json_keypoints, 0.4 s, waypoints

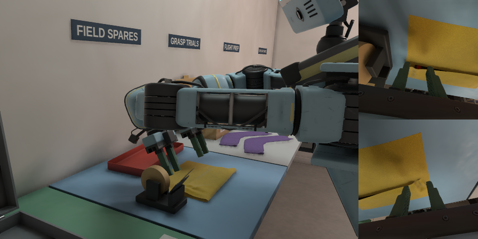R 504 -103 857, -47 -1 -88, 0 -100 1, 34. L 505 105 858, -48 0 -88, 0 -100 0, 34. Base. Camera 77 844 1199, 48 -85 -21, -87 -49 4
{"right": {"points": [560.6, -102.6, 962.7, 504.1, -76.6, 856.6, 503.8, -130.3, 857.2]}, "left": {"points": [562.3, 105.4, 963.1, 505.1, 78.5, 857.6, 505.3, 132.2, 857.5]}, "base": [0.0, 0.0, 0.000]}

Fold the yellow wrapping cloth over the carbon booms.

{"right": {"points": [571.1, -108.5, 965.8, 570.6, -82.5, 845.7, 570.4, -136.1, 846.0]}, "left": {"points": [572.7, 111.3, 966.1, 571.6, 83.8, 846.3, 571.5, 137.4, 846.0]}, "base": [-0.1, 0.0, 0.000]}
